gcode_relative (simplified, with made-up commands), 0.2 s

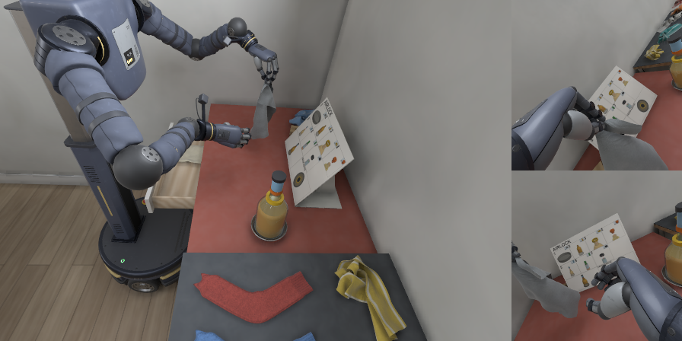R 481 -29 1002, 35 82 -45, 92 -39 0, 25, tips 15 27 124, 21 67 126, 4 67 125, -13 67 121, -28 70 110. L 573 139 1124, 29 -18 -94, -79 50 -34, 0, tips 15 -40 125, 22 -50 126, 4 -50 126, -13 -47 122, -28 -49 110. Base. Camera 492 -847 1572, 5 73 -69, 100 1 8

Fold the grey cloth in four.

T1 G91 G1 X4.5 Y9.2 Z8.6 A0.9 B0.0 C0.5 S25.3
